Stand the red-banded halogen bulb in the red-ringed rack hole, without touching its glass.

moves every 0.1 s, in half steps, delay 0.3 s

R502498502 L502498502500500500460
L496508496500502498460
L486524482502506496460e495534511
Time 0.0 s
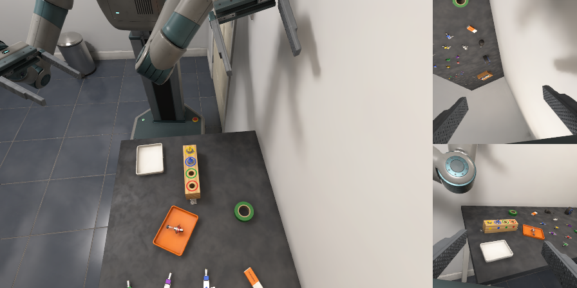C555 R393612375588535467468492406128e312654446 L527566345525542413595472514128e458604398

L470548464505510493460e512570521
L454572446509518489460e529600531
L443590433512524485479e544618539
L438602427514530481500e541610543
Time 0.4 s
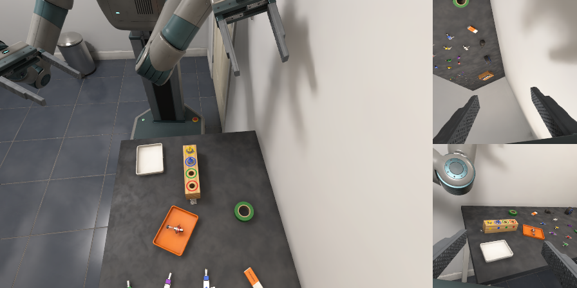C555 R393612375588535467468492406128e312654446 L525569343524542413595470511059e458608399

L436604428516534480500e530590542
L435602430519538478500e520570534
L439596437519540476500e517552528
L444594441519540476500e518540522
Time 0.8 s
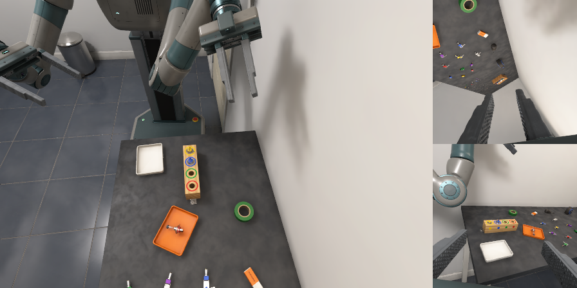C555 R393612375588535467468492406128e312654445 L515584332516547413592461495038e464625405

L450586446519542476500e524530515
L453582448519540476500e525522511
L457578455519540476500e527516507
L459574457519540476500e530512503
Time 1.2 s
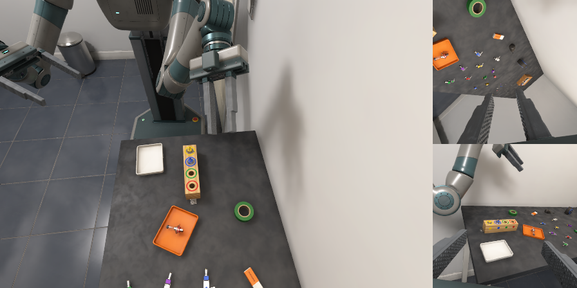C555 R393612375588535467468492406128e312654446 L506600321505555417582450472038e467632409

L462570461519540476500e532506500
L464568464519540476500e533502496
L468566466519540476500e533496494
L469564468519540476500
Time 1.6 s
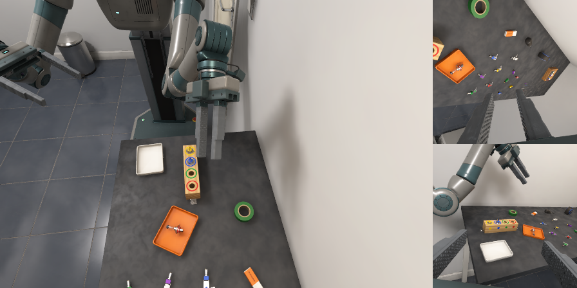C555 R393612375588535467468492406128e312654446 L499612314495564424566445449038e471634410

L469562470519540476500
L473562473519540474500
L473562473519540476500
L475560475519538476500
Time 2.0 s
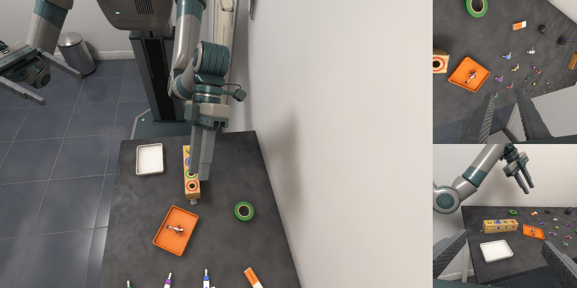C555 R393612375588535467468492406128e312654446 L492624307488574434542444429038e477633408

L477560475519538476500
L478558477519538476500
L480560480519540476500
L480560480519540476500
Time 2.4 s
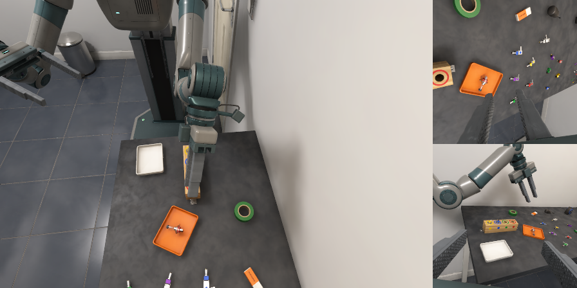C555 R393612375588535467468492406128e312654446 L488634302486583446517448416038e482630406

L484560480519538476500
L484560482519538476500
L484564482519538474500
L486568482517540474500
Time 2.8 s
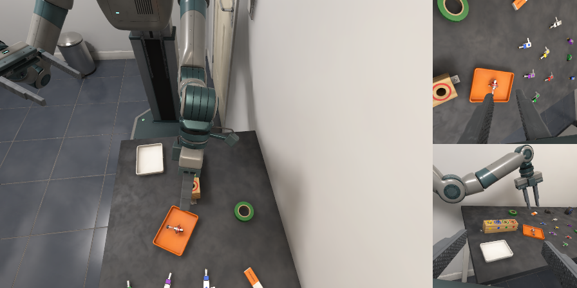C555 R393612375588535467468492406128e312654446 L485643299487589457494456410038e485624403

L490570485514532479500
L494568485
L495554489
L498534496
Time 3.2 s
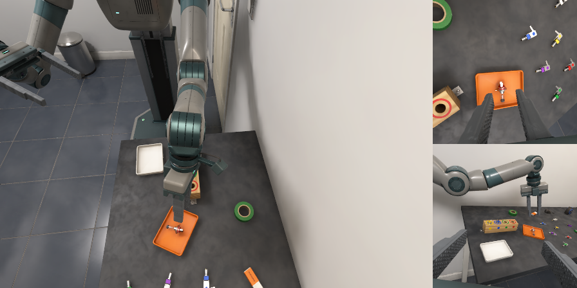C555 R393612375588535467468492406128e312654446 L482656295493595470468469410038e486615399

hold
hold
hold
hold
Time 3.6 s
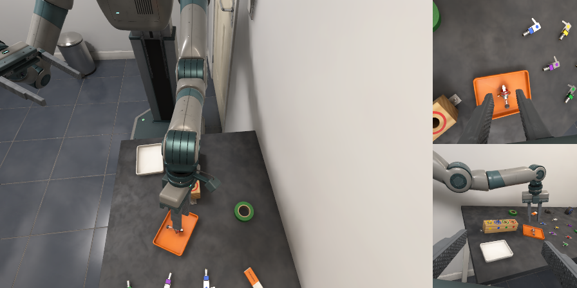C555 R393612375588535467468492406128e312654446 L482662294493595471466470411038e486614398

hold
L502496504
hold
L501494506
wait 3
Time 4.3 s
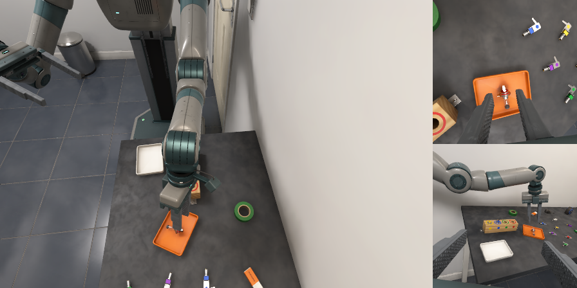C555 R393612375588535467468492406128e312654446 L482661294493595470466470411038e486614398

L502510500
L501524494500500498500
L501540490
L499550488498498496500
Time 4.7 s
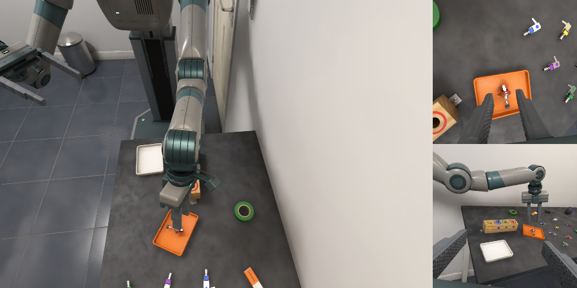C555 R393612375588535467468492406128e312654446 L482662294493595470466470411038e486614398

L501552488
L501548488
L501536492
L500526496
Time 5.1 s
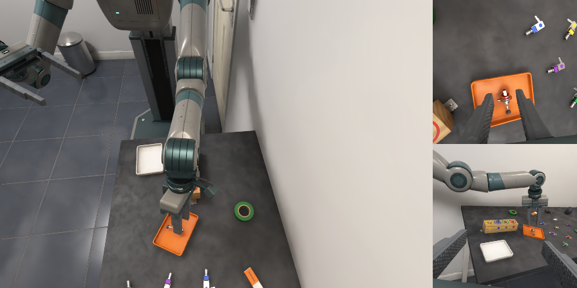C555 R393612375588535467468492406128e312654446 L481670292495595470466470411038e485612397

L500516500
hold
hold
L501498506500500500462
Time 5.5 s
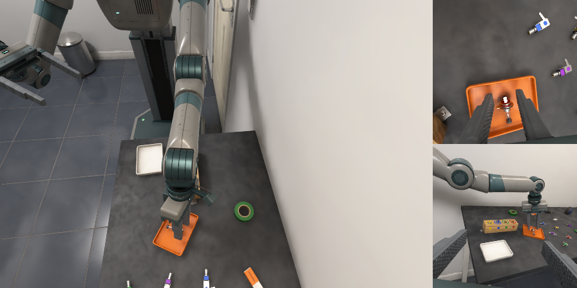C555 R393612375588535467468492406128e312654446 L481675290496595470466470411038e485609396

hold
hold
hold
L502494504
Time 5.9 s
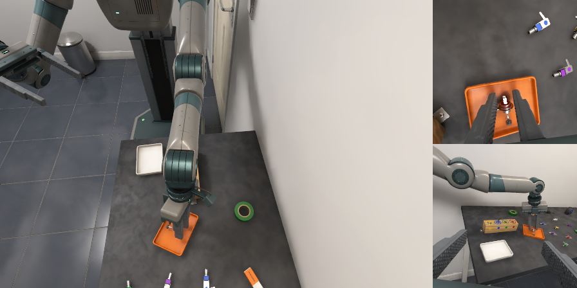C555 R393612375588535467468492406128e312654446 L481675290496595470466470411018e485609396

L502482504
L502468504
L501456506
L501454506
L501466506
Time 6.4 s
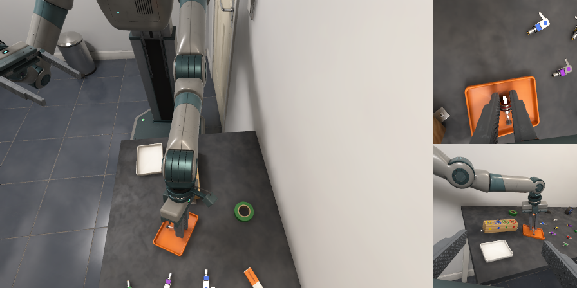C555 R393612375588535467468492406128e312654446 L481673290496595470466470411018e485608396

hold
hold
hold
hold
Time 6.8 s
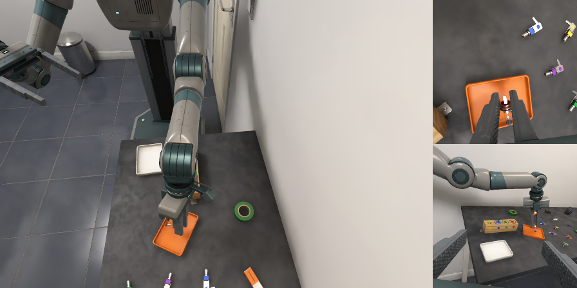C555 R393612375588535467468492406128e312654446 L481668290496595470466470411018e485608396

hold
hold
L501496506
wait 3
L503480508497500494500
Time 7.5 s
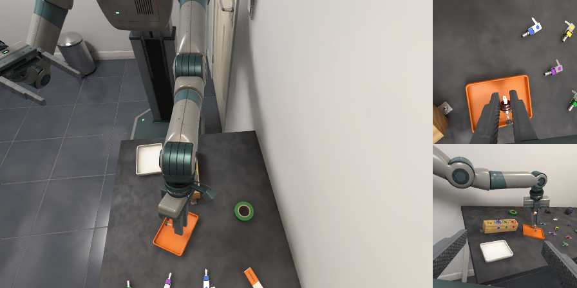C555 R393612375588535467468492406128e312654446 L481667290496595470466470411018e485609396

L503460510494500485500
L506442519491500473500e474540515
L507432527490500463500e470544519
L508434533487500456500
L510442539487500452500
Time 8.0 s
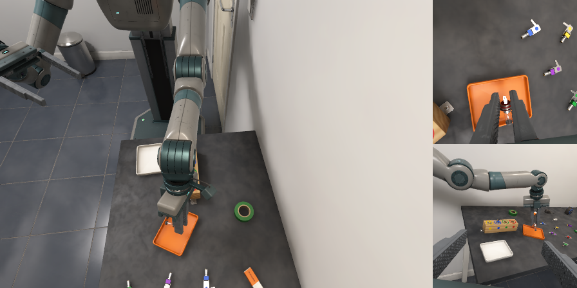C555 R393612375588535467468492406128e312654446 L482664291500595468465470411018e484613398

L511452544487500452500
L511458546487500452500
L511464548485498452500
L511470548485498452500
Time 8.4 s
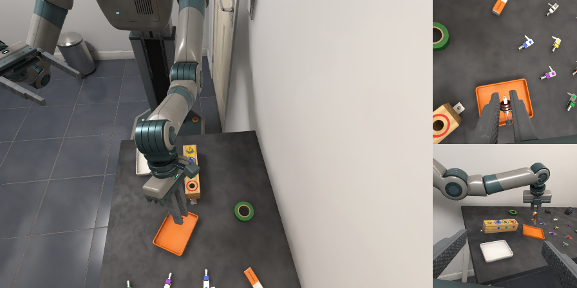C555 R393612375588535467468492406128e312654446 L483654296522590461458473413018e480623402

L511476549485498452500
L512480550487500452500
L511482549487500452500
L511486549487500452500
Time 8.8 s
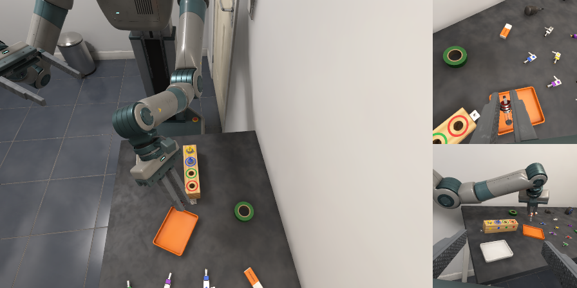C555 R393612375588535467468492406128e312654446 L485648304547576454451479415018e480632408

L511490549485500452500
L511494549485500452500
L511496549485500452500
L511500549485498452500
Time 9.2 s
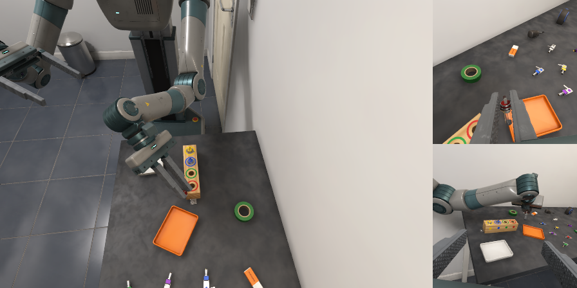C555 R393612375588535467468492406128e312654446 L486646311564557449446486417018e483640413

L509506547485498452500
L507512545485500454500
L504518537488500460500
L503518527491500471500
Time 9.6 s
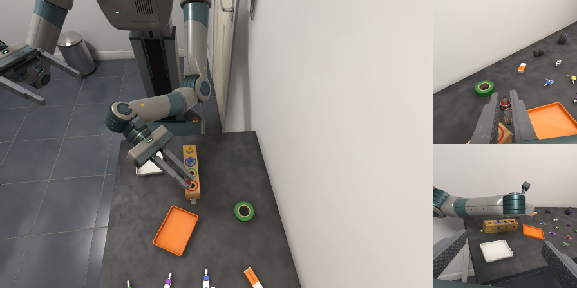C555 R393612375588535467468492406128e312654446 L488646318575537446444493418018e488647419

L504514517
L503508508497500492500
hold
hold
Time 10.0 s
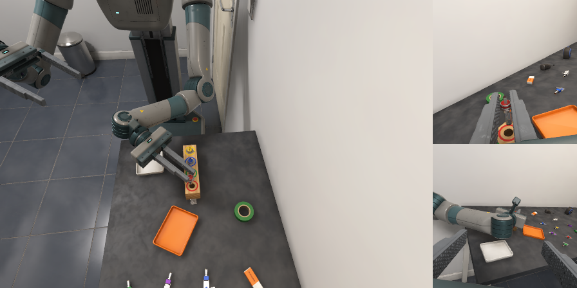C555 R393612375588535467468492406128e312654446 L488649324581516444443500418018e490651424

hold
hold
hold
hold
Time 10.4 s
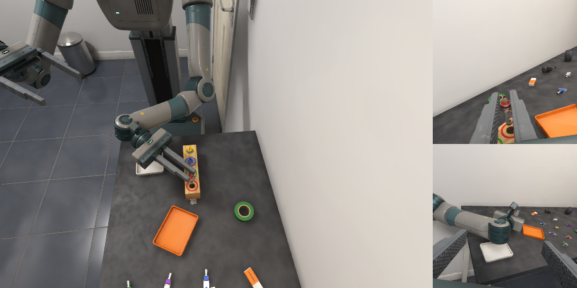C555 R393612375588535467468492406128e312654446 L488650324581514444443500418018e490652424

L502498500
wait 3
L504504500
L504510498
L504522498
L502530500
L502538502502500500500
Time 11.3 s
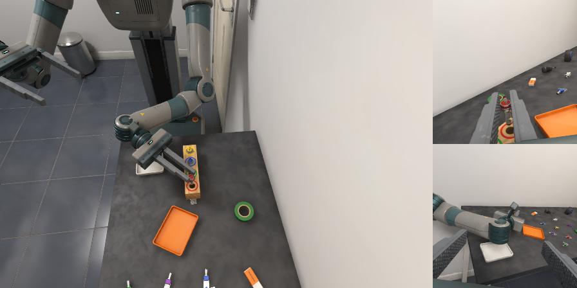C555 R393612375588535467468492406128e312654446 L488651323581514444443500418018e490652424

L502542502
L502542502
L502540502
L502532502
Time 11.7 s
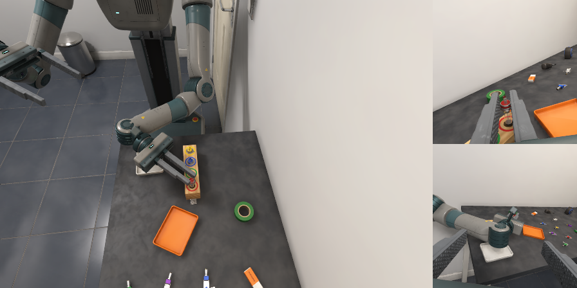C555 R393612375588535467468492406128e312654446 L488657323582515444443501418018e489653425

L502522502500500502500
L502512502
hold
hold
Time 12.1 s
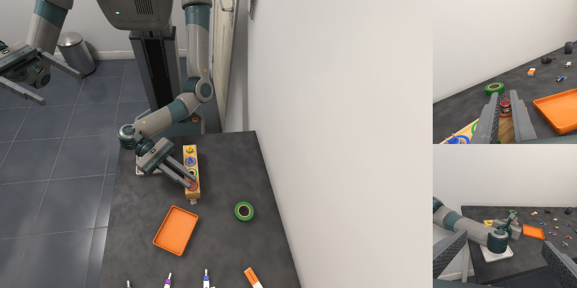C555 R393612375588535467468492406128e312654446 L488662323582515444443501418018e488654426

hold
L502498502500500500520
hold
hold
hold
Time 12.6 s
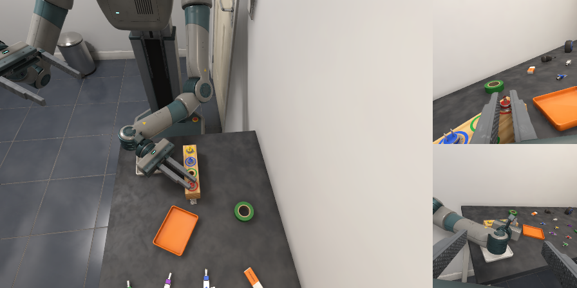C555 R393612375588535467468492406128e312654446 L488663323581515444443500418018e488654426

L502496502
L500482504
L493464507
L484440514
L473420521e485496494
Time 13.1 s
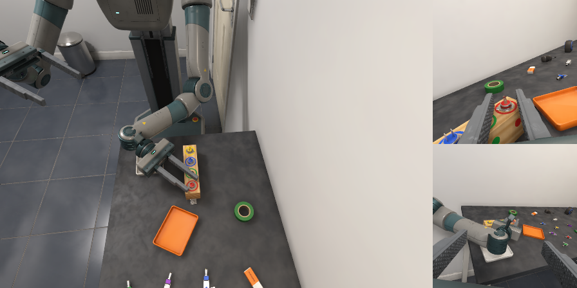C555 R393612375588535467468492406128e312654446 L488662323581515444443501418038e488654426

L463410528e463506504
L458410533e444512514
L460424532e437514519
L469440527e442512518
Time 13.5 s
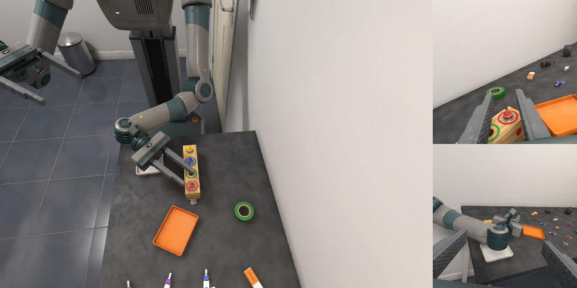C555 R393612375588535467468492406128e312654446 L484650326581516444443501418038e486654426

L480462518e458508513
L491480511
hold
hold
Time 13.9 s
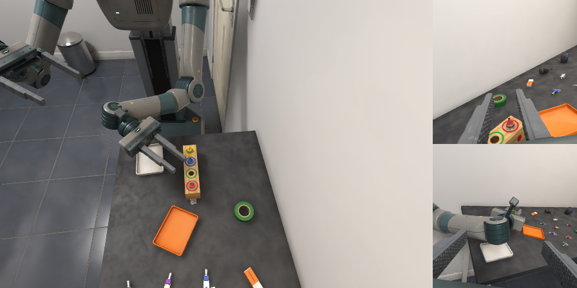C555 R393612375588535467468492406128e312654446 L479641330581516444443501418038e478656429

hold
hold
hold
hold
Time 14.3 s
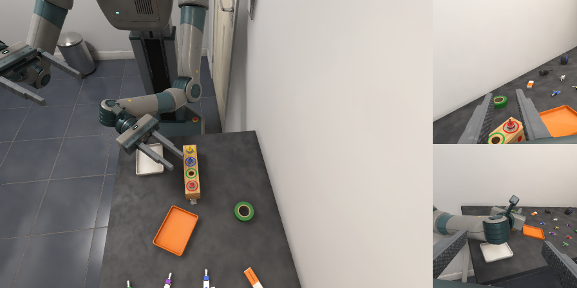C555 R393612375588535467468492406128e312654445 L478640330581515444443501418038e476656429

hold
hold
hold
hold
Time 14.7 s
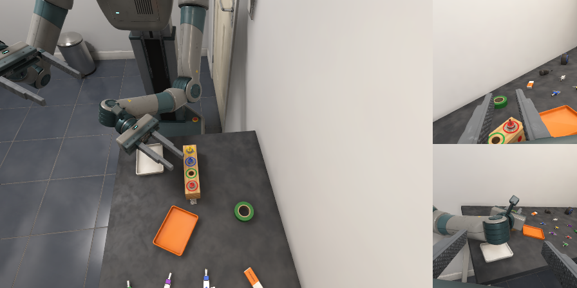C555 R393612375588535467468492406128e312654445 L478640330581515444443501418038e476656429

hold
hold
hold
hold
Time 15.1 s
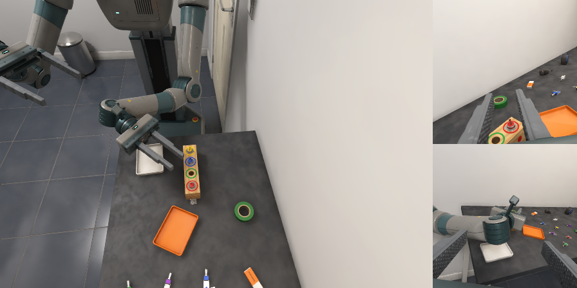C555 R393612375588535467468492406128e312654445 L478640330581515444443501418038e476656429

done
